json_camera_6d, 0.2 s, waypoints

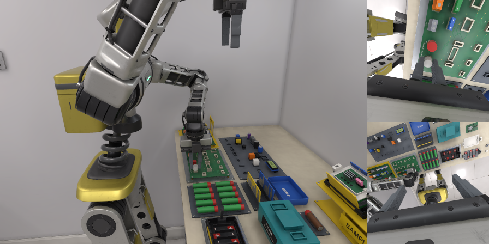R 123 -212 626, 3 93 35, 3 35 -93, 110. L 47 168 919, 3 94 35, 100 -6 6, 19. Base. Camera 523, -3 -94 -35
{"right": {"position": [0.123, -0.212, 0.626], "rotation": [0.999, -0.036, 0.015, 0.027, 0.354, -0.935], "gripper": 0.110}, "left": {"position": [0.047, 0.168, 0.919], "rotation": [-0.079, -0.348, 0.934, 0.996, -0.058, 0.063], "gripper": 0.019}, "base": [0.000, 0.000, 0.000]}

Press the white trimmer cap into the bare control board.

{"right": {"position": [0.124, -0.212, 0.626], "rotation": [0.999, -0.035, 0.016, 0.027, 0.354, -0.935], "gripper": 0.110}, "left": {"position": [0.047, 0.181, 0.925], "rotation": [-0.080, -0.348, 0.934, 0.996, -0.054, 0.065], "gripper": 0.000}, "base": [0.000, 0.000, 0.000]}
